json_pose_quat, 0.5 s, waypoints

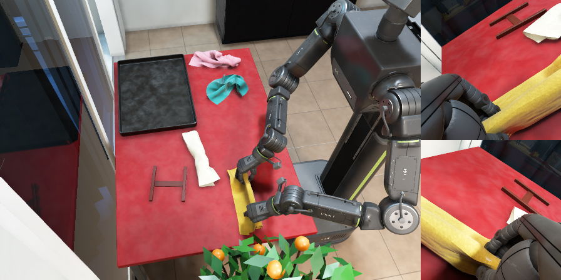R 461 141 28, 0 21 -98, 100 0 0, 4, tips 14 30 102, 19 47 105, 5 47 104, -8 36 47, -18 35 42. L 464 271 28, 0 -21 -98, -100 0 0, 9, tips 13 -22 105, 21 -43 106, 5 -45 104, -8 -36 47, -18 -35 43. Base. Camera 705 749 1161, -10 -58 -81, -99 16 1
{"right": {"position": [0.461, 0.141, 0.028], "rotation": [0.074, -0.704, -0.703, -0.076], "gripper": 0.004, "thumb": [0.014, 0.030, 0.102], "index": [0.019, 0.047, 0.105], "middle": [0.005, 0.047, 0.104], "ring": [-0.008, 0.036, 0.047], "little": [-0.018, 0.035, 0.042]}, "left": {"position": [0.464, 0.271, 0.028], "rotation": [0.074, 0.704, -0.702, 0.076], "gripper": 0.009, "thumb": [0.013, -0.022, 0.105], "index": [0.021, -0.043, 0.106], "middle": [0.005, -0.045, 0.104], "ring": [-0.008, -0.036, 0.047], "little": [-0.018, -0.035, 0.043]}, "base": [0.000, 0.000, 0.000]}

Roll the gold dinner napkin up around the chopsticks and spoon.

{"right": {"position": [0.461, 0.141, 0.041], "gripper": 0.000, "thumb": [0.014, 0.037, 0.101], "index": [0.019, 0.041, 0.103], "middle": [0.005, 0.042, 0.103], "ring": [-0.009, 0.035, 0.047], "little": [-0.018, 0.034, 0.043]}, "left": {"position": [0.464, 0.271, 0.042], "rotation": [0.074, 0.702, -0.704, 0.076], "gripper": 0.000, "thumb": [0.014, -0.035, 0.101], "index": [0.017, -0.033, 0.102], "middle": [0.005, -0.041, 0.102], "ring": [-0.009, -0.035, 0.047]}}
